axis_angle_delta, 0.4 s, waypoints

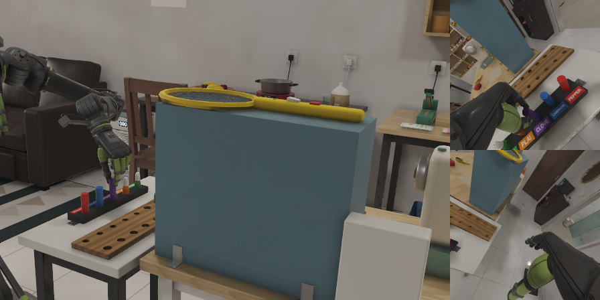R 482 -124 287, 0 0 -100, 100 0 0, 96, tips 15 -12 123, 21 106 124, 4 106 125, -13 107 122, -28 104 102. L 483 219 75, 4 -1 -100, -100 5 -4, 5, tips 14 -33 125, 17 -60 126, 7 -45 64, -10 -43 56, -22 -41 51. Base. Camera 1472 -647 538, -55 79 -27, 81 58 4

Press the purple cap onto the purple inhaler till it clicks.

right position: 0.0 0.0 0.0; rotation: 0.99 -0.15 0.07 0.1
left position: 0.0 0.0 -1.1; rotation: 0.36 -0.92 0.14 0.1; gripper: 0.0; thumb: 0.7 -3.0 -1.3; index: 0.5 3.0 -1.4; ring: 0.0 0.0 -0.1; little: 0.0 -0.1 0.0
base: 0.0 0.0 0.0
